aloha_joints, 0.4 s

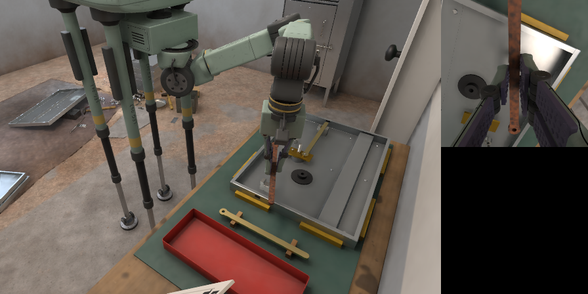R joints -34 114 79 97 64 98 -4, 680 -159 919, -1 0 -100, -89 -46 1, 11. Torso joints 533. Base. Camera 883 -623 1346, -48 63 -61, 79 62 1
[-0.599, 1.991, 1.371, 1.700, 1.118, 1.705, -0.077, 0.09, 0.533, 0.000, 0.000, 0.000]

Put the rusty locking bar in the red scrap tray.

[-0.284, 2.014, 1.493, 1.456, 1.138, 1.689, -0.699, 0.00, 0.533, 0.000, 0.000, 0.000]
